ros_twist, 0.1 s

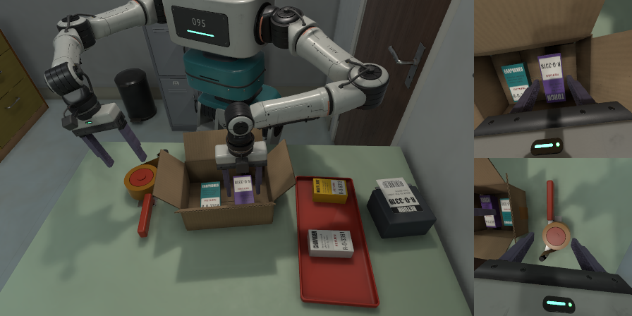R 533 -20 155, -8 22 -97, 43 -87 -23, 98. L 406 286 57, 0 0 -100, -57 82 0, 72. Base. Camera 856 582 736, -58 -40 -71, -51 86 -6

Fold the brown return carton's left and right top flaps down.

right_twist: {linear: {x: 0.022, y: 0.025, z: -0.017}, angular: {x: 0.09, y: -0.20, z: 0.00}}
right_gripper: {position: 0.098}
left_twist: {linear: {x: 0.005, y: 0.003, z: 0.259}, angular: {x: 0.00, y: 0.00, z: 0.00}}
left_gripper: {position: 0.072}
cmd_vel: {linear: {x: 0.000, y: 0.000}, angular: {z: 0.00}}
